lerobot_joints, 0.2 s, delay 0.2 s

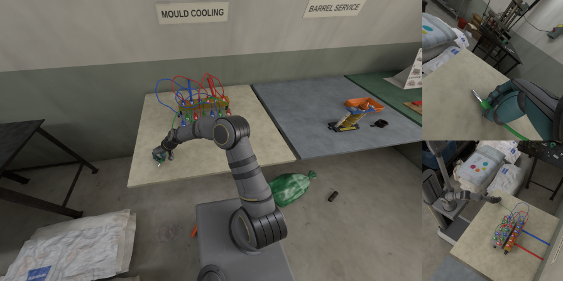R joints -9 50 31 90 23 21 -67, 445 357 12, -7 6 -100, 29 96 4, 8, tips 13 29 104, 20 50 105, 6 49 105. Torso joints 561. Base. Head -9 52. Camera 12 146 677, 62 -9 -78, -15 -99 0
{"j1.pos": -9.0, "j2.pos": 50.1, "j3.pos": 31.0, "j4.pos": 90.4, "j5.pos": 23.2, "j6.pos": 20.6, "j7.pos": -67.1, "grip.pos": 10, "thumb_x.pos": 12.9, "thumb_y.pos": 29.0, "thumb_z.pos": 104.1, "index_x.pos": 19.9, "index_y.pos": 50.3, "index_z.pos": 104.6, "middle_x.pos": 6.0, "middle_y.pos": 49.0, "middle_z.pos": 104.8, "t1.pos": 560.6, "forward.pos": 0.0, "left.pos": 0.0, "turn_left.pos": 0.0, "pan.pos": -8.5, "tilt.pos": 51.5}

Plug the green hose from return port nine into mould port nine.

{"j1.pos": -21.4, "j2.pos": 39.7, "j3.pos": 20.9, "j4.pos": 99.7, "j5.pos": 19.5, "j6.pos": 7.7, "j7.pos": -62.2, "grip.pos": 0, "thumb_x.pos": 14.8, "thumb_y.pos": 51.3, "thumb_z.pos": 94.4, "index_x.pos": 18.5, "index_y.pos": 39.6, "index_z.pos": 100.8, "middle_x.pos": 4.4, "middle_y.pos": 37.0, "middle_z.pos": 98.9, "t1.pos": 560.4, "forward.pos": -0.1, "left.pos": -0.2, "turn_left.pos": 0.0, "pan.pos": -8.6, "tilt.pos": 51.5}
